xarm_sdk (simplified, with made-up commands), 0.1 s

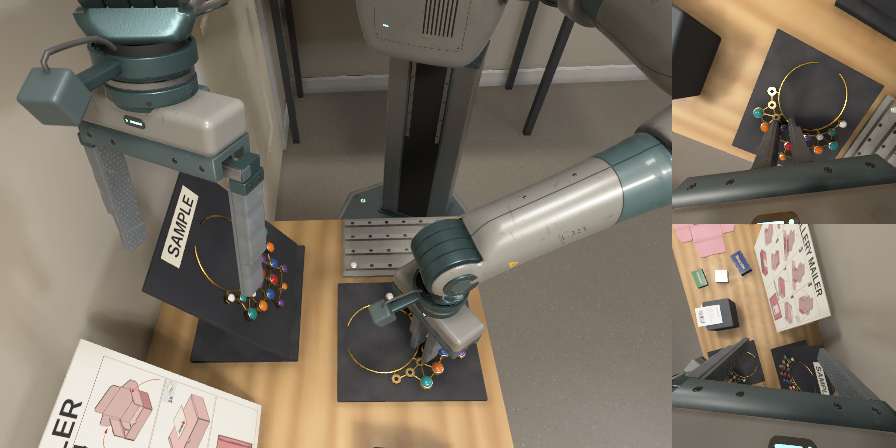R 809 -30 351, 25 0 -97, 0 -100 0, 128. L 668 199 22, 0 0 -100, -55 -84 0, 17. Base. Camera 961 211 697, -55 -28 -79, -40 91 -5
right.set_servo_cartesian([809.0, -30.2, 351.4, 179.9, -14.2, 0.1])
right.set_gripper_position(850)
left.set_servo_cartesian([667.8, 199.0, 21.7, 180.0, 0.1, -33.1])
left.set_gripper_position(116)
base.move(0.0, 0.0, 0.0)

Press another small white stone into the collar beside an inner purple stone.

right.set_servo_cartesian([808.5, -30.4, 352.0, 179.9, -14.2, 0.1])
left.set_servo_cartesian([650.1, 193.9, 34.4, 179.9, 0.2, -34.1])
base.move(0.0, -0.2, 0.0)
